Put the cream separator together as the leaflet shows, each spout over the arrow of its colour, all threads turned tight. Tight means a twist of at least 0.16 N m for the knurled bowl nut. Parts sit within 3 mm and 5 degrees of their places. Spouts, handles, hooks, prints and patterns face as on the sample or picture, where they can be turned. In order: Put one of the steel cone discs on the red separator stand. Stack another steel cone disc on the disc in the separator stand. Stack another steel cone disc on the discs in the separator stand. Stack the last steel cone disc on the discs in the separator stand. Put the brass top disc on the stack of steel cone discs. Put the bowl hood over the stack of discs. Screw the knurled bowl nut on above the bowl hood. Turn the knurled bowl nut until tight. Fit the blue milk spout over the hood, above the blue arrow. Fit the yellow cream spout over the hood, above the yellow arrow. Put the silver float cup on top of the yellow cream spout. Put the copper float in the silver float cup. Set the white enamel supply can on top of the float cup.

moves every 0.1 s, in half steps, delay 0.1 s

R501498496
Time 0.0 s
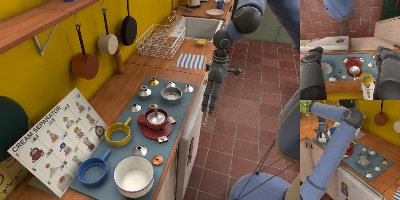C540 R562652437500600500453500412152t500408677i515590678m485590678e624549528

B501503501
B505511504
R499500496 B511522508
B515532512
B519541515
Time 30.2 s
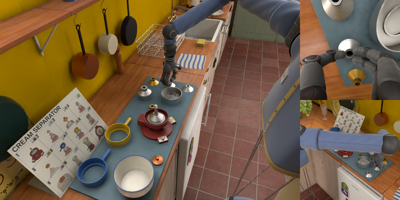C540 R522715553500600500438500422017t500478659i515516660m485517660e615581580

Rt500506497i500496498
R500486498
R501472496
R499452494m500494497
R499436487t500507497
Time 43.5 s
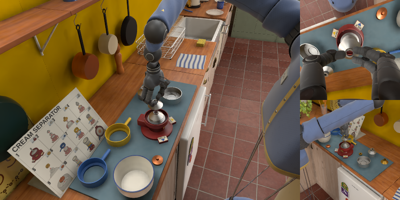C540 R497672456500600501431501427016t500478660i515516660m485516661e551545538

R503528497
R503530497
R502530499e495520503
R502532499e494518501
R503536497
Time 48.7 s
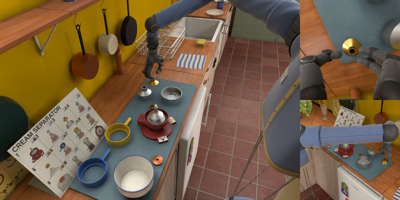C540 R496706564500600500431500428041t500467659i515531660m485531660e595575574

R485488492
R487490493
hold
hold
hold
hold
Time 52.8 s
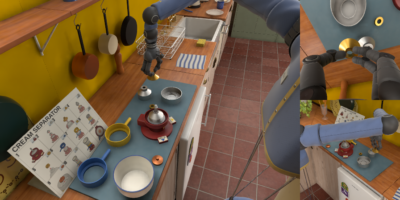C540 R495683536500600501431501428016t500478659i515516661m485517661e591563570

R504462390e466478479
R505462388e457454467
R504462390e454450462
R503460387e455464464
R503462389e455478466
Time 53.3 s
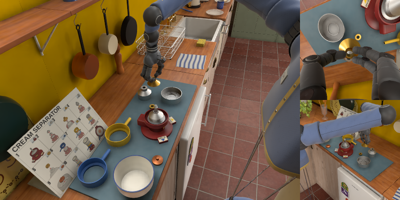C540 R496674507500600501431501428016t500478659i515516661m485517661e580553562

R504462390e453478464
R504464390e453480464
R504464390e452464453
R504464390e453444441
R504468390e452456443
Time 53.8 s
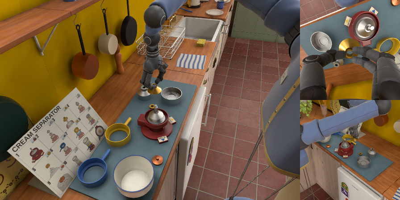C540 R497665478500600501431501428016t500478659i515516661m485517661e566544550

R505496404e451490455
R504526425e452518468
R502540457e465532483
R502538484e482530498
R503520497e497518505
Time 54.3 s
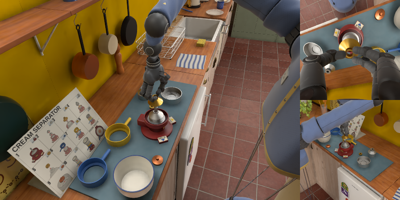C540 R497666456501600501431501428016t500478659i515516661m485517661e553541537

R503504497e502506507
hold
hold
hold
hold
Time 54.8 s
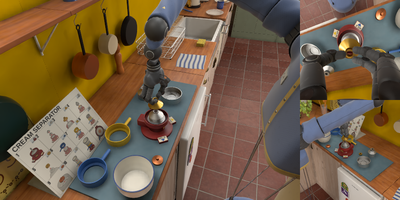C540 R497669456501600500431501428016t500478659i515516661m485517661e552542537

hold
R502500499
hold
R501498496
hold
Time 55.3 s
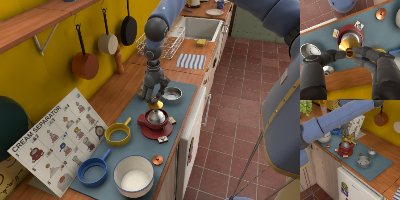C540 R497670456501600500431501428016t500478659i515516661m485517661e552543538

hold
R503510497
R503522495
R503528495
R501528496
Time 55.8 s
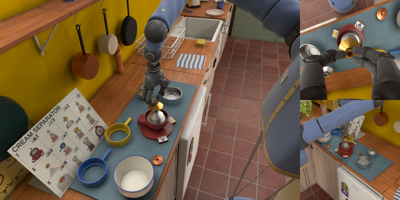C540 R497672456501600500431501428016t500478659i515516661m485517661e551544537

R503528497500500502500
R503530497
R502530499e493522502
R500530498e492520500
R501524496
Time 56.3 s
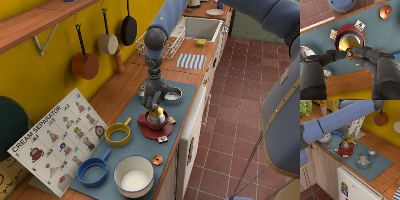C540 R497681456500600500431500428016t500478659i515516661m485517661e549550538

R501518496
R500508498
hold
hold
hold
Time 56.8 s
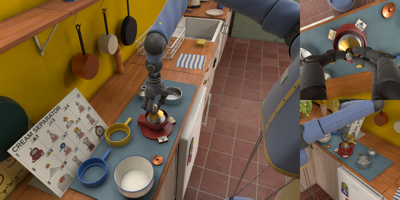C540 R497685456500600500431500428016t500478659i515516661m485517661e548553538

Rt500504498i500496498m500496498
R503500497t500501500i500499500m500499500
Rt500498500i500502500m500502500
R501496496t500497500i500503500m500503500
R500484498t500495500i500505500m500505500
R500466498t500492500i500511500m500509500
R502444500500496500500t500487502i500517501m500516501e519466505
R498430510500488500500t500488505i500518506m500517506e527456507
